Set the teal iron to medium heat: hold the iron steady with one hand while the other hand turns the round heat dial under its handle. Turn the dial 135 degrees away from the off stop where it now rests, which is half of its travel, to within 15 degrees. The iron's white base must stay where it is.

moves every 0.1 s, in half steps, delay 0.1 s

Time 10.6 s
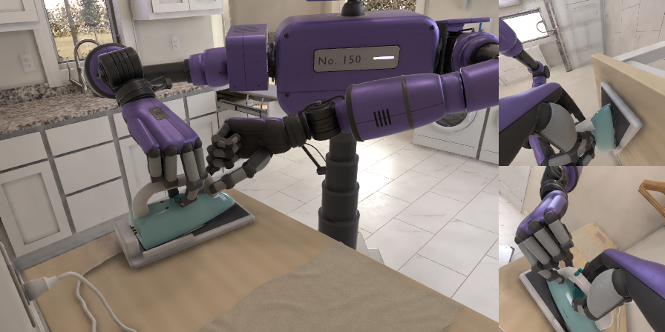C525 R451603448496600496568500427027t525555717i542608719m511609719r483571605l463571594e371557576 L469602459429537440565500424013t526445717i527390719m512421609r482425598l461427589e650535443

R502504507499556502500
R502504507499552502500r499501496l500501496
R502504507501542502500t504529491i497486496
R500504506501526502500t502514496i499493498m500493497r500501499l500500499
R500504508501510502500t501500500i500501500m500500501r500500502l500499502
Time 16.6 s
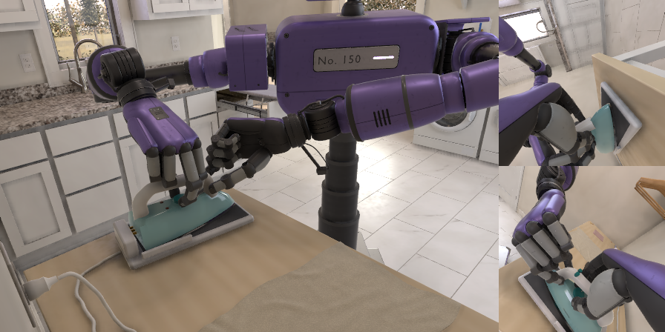C525 R451603448496600496565499424027t526556717i542608719m510612718r483571604l463571594e371560576 L469602459429537440565500424013t526444716i527389719m512421609r482425598l461427589e650535443

R502504507501556502500r500501495l500501496
R500504506499548502500
R498504506501538504500t503523493i498490497m500490496
R498504506501522504500t501508498i499497499m500497499r500500501l500500501
Rt500499500i500501500m500501500r500500503l500499502
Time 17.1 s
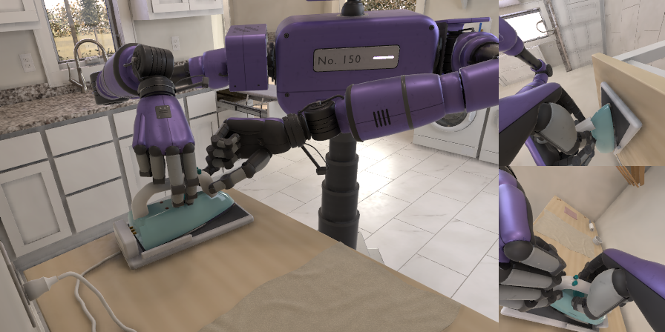C525 R452603448494600498530500405028t527556717i542608719m510612718r483572599l462572590e371559577 L469602459429537440565500424013t526444716i527389719m512421609r482425598l461427589e650535443

Rt500498500i500502500m500502500
Rt500498500i500503500m500503500
hold
Rm500501500
R496502507m500498500
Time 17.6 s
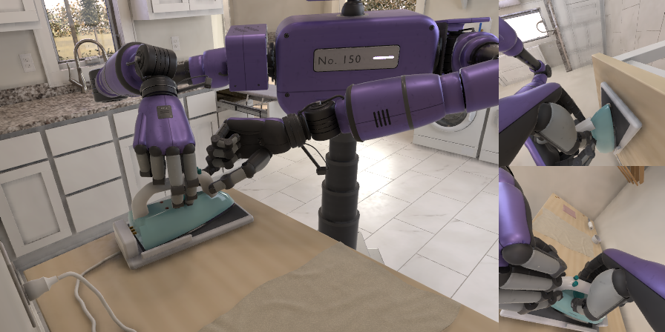C525 R452603448493600498530500404034t526553717i542610718m510615718r483572602l462571592e371556576 L469602459429537440565500424013t526444716i527389719m512421609r482425598l461427589e650535443

Ri500503501m500497500
hold
Lt504471491i505532489r500499499
Rt500495500i500507501m500503500r500499501l501500502 L503502505t503478494i504524493
R498498506t500484500i500519501m500514500r499500505l502497504 L503500505t501492498i501508498r500500499l501500500
R498492506t500476500i500530501m500524500r499500507l502496505 L503496505t500501500i500499500r500501500l500500501e507514498
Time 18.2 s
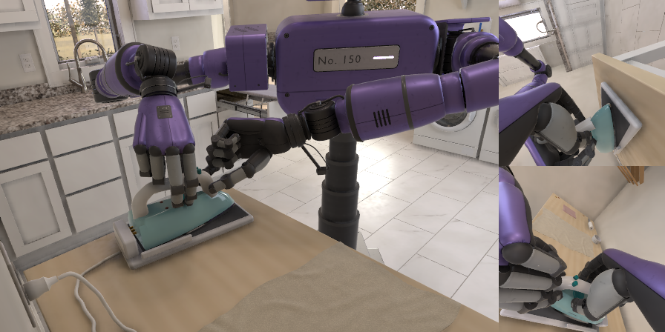C525 R451603448493600498530500404038t526550717i541614718m510615718r483571603l462571593e371556576 L469602459429537440565500424013t526445717i527389719m512421609r482425598l461427589e650534443

R496482505500498500500t500480500r499500507l501497505 Lt500502500i500498500l500500501
R498478506i500509500m501510501r500501506 Lt500503500i500497500
R498478506500498500500i500499500r500500504l501500503 Lt500504500i500497500l501500500
R499478504r500500504l501500503 L501496502t500514500i500488500m500502508r500502507l502503506
R499464504r500499503 L506488506t500521501i500481500m500502507r500502506l501501506e516510496
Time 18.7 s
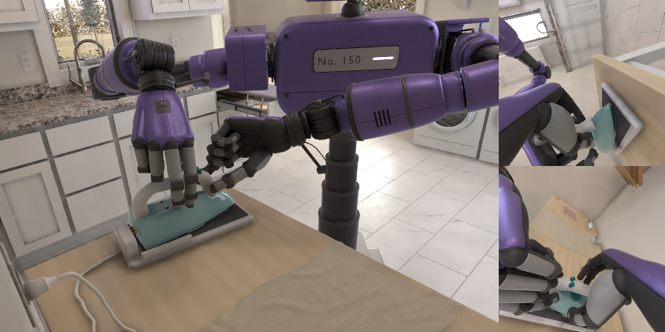C525 R451599448493600498531500405085t526527717i542639719m511637719r483572612l463567600e370554576 L469602460429538440564500423019t526449717i526385719m512421609r482426598l461427590e650535443

R496448505500502500500l500501502 L514478515500498500500t500519501i500483500m499502515r500502512l501502506
R498428506501504498500r500499501l500501502 L525464520m499501512
R497418510500504500500l500501502 L530448524m499500510r500501508l500500503
R493414515500504500500 L534436519500498500500m500500505l500500503
R486420525500506500500 L538432512r500500503l501500503
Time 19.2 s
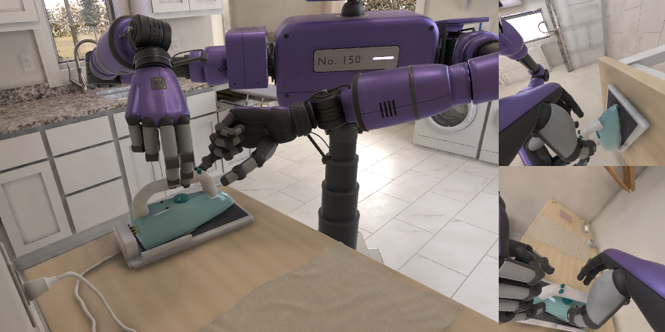C525 R451584448493600498529500404085t526526717i541638719m511637720r483570615l463568604e370541575 L474594463429537440565500424050t526471718i526366719m511424627r483429612l462430597e655530443

R474438542 L536430505r500500502l501500503
R464458556502504501500 L532430499501498498500m500500501l501500503
R463478558 L526438497501496498500
R468488551506502502500 L521448494l500501502
R484492533 L514466496
